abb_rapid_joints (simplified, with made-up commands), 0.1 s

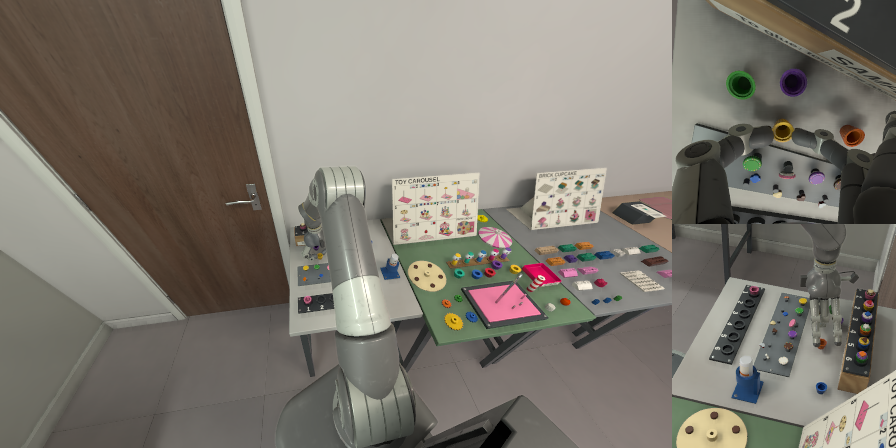R joints 22 48 7 90 -28 48 75, 641 -204 22, 0 -9 -100, -7 -99 8, 21, tips 0 -25 159, 30 124 157, 0 20 161, -30 124 157. Torso joints 748. Camera 11 111 825, 64 -41 -66, -54 -84 0
MoveAbsJ [22.4,48.3,7.1,89.8,-27.7,48.2,75.0], v10, fine, tool0;
g_MoveTo 20.9;
Set_thumb [0.0,-24.6,158.6];
Set_index [30.3,124.4,157.1];
Set_middle [0.0,19.5,160.9];
Set_ring [-30.3,124.4,157.1];
Set_torso [747.7];

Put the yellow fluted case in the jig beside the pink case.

MoveAbsJ [22.3,48.2,7.1,89.8,-27.7,48.4,74.9], v10, fine, tool0;
g_MoveTo 19.0;
Set_thumb [0.0,-24.8,157.4];
Set_index [30.3,119.4,161.1];
Set_middle [0.0,17.5,159.6];
Set_ring [-30.3,119.4,161.1];
